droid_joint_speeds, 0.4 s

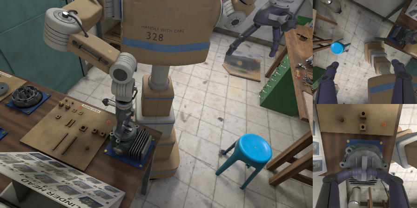R joints 99 21 -114 99 -68 5 14, 383 -189 127, 0 0 -100, -90 44 0, 6, tips 0 -13 130, 0 10 131. L joints 164 10 -140 92 -66 70 -117, 345 221 485, 0 0 -100, 0 -100 0, 126, tips 0 75 146, 0 -74 147. Torso joints 631. Base. Camera 841 -165 790, -66 14 -74, 9 99 10

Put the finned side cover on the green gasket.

[-0.06, 0.01, -0.02, -0.05, 0.05, -0.03, -0.03, 1.00, 0.000, 0.000, 0.000, 0.000, 0.000, 0.000, 0.00, 0.00, 0.00, 0.00, 0.00, 0.00, 0.00, 0.00, 0.000, 0.000, 0.000, 0.000, 0.000, 0.000, 0.000, 0.000, 0.000, 0.000]
